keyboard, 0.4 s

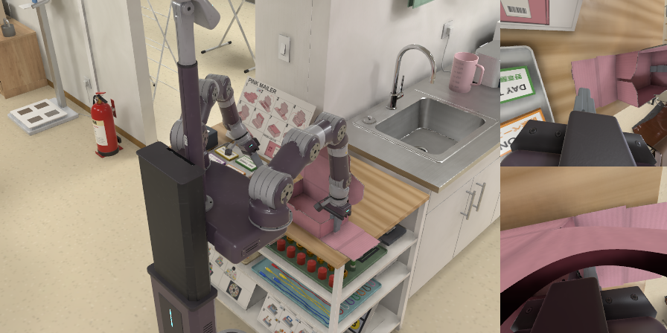R 302 1377 1604, 0 100 0, 66 0 -75, 6. L 28 1316 1921, 51 83 -24, 33 -44 -84, 0. Base. Camera 1393, -1 57 82, 100 1 0

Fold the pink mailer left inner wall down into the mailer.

R> x6 L> a11 f5 w14 k3 q6 l2
